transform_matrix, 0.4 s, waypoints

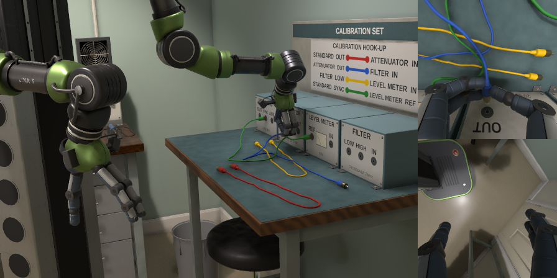R 216 -232 928, 22 -2 -97, 97 -9 23, 126, tips 0 -75 146, 12 74 147, -12 74 147. L 368 549 893, 3 2 -100, -59 81 0, 5, tips 0 11 126, 12 -11 130, -12 -12 131. Base. Camera 707 -903 1257, -37 90 -24, 93 37 -5
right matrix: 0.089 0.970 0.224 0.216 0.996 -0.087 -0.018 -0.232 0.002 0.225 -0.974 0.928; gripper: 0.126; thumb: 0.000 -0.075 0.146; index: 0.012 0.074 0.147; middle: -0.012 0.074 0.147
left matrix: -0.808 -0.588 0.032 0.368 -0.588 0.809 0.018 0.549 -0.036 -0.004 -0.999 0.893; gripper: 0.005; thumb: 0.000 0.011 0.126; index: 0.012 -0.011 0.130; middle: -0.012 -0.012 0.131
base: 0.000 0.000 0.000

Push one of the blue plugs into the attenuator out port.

right matrix: 0.089 0.970 0.225 0.217 0.996 -0.087 -0.019 -0.232 0.001 0.226 -0.974 0.928
left matrix: -0.815 -0.579 0.034 0.380 -0.578 0.816 0.024 0.560 -0.041 0.000 -0.999 0.895; gripper: 0.000; thumb: 0.000 0.000 0.119; index: 0.012 0.000 0.124; middle: -0.012 0.001 0.123
